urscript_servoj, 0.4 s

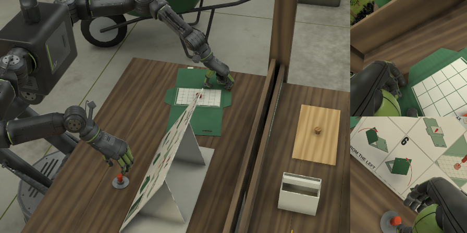R joints 81 82 -75 107 -101 61 -160, 478 -399 84, 0 1 -100, 99 13 0, 34, tips 15 22 124, 21 71 125, 4 71 125, -12 72 122, -28 74 109. L joints 93 26 -109 62 78 -47 56, 682 165 -3, -3 -15 -99, -99 -12 4, 28, tips 16 -18 106, 16 -77 107, 6 -44 74, -10 -40 66, -22 -39 59. Torso joints 315. Base. Camera 1008 -1416 1248, -23 72 -65, 96 28 -4
servoj([1.4098, 1.4339, -1.3017, 1.8699, -1.7634, 1.0657, -2.7928]) # right
rq_move(165) # right
set_thumb([0.015, 0.022, 0.124]) # right
set_index([0.021, 0.071, 0.125]) # right
set_middle([0.004, 0.071, 0.125]) # right
set_ring([-0.012, 0.072, 0.122]) # right
set_little([-0.028, 0.074, 0.109]) # right
servoj([1.6225, 0.4528, -1.9004, 1.0812, 1.3527, -0.8146, 0.9755]) # left
rq_move(182) # left
set_thumb([0.016, -0.018, 0.106]) # left
set_index([0.016, -0.077, 0.107]) # left
set_middle([0.006, -0.044, 0.074]) # left
set_ring([-0.010, -0.040, 0.066]) # left
set_little([-0.022, -0.039, 0.059]) # left
set_torso([0.315])
set_base([0.000, 0.000, 0.0000])

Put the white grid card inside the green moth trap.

servoj([1.4121, 1.4335, -1.3003, 1.8695, -1.7623, 1.0696, -2.7931]) # right
rq_move(166) # right
set_thumb([0.015, 0.022, 0.125]) # right
set_ring([-0.012, 0.073, 0.122]) # right
set_little([-0.027, 0.074, 0.109]) # right
servoj([1.6394, 0.4706, -1.9260, 1.1336, 1.3419, -0.8111, 1.0165]) # left
rq_move(179) # left
set_thumb([0.016, -0.016, 0.106]) # left
set_index([0.016, -0.077, 0.108]) # left
set_middle([0.006, -0.044, 0.075]) # left
set_little([-0.022, -0.039, 0.060]) # left
set_torso([0.313])
set_base([0.000, 0.000, 0.0002])
